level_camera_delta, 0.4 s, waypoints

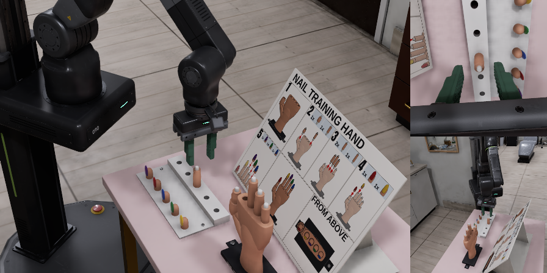R -8 898 1135, -1 100 0, -88 -1 -47, 40. Camera 1018, 0 60 80, 100 0 0

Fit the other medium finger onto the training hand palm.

R492518516500500500500
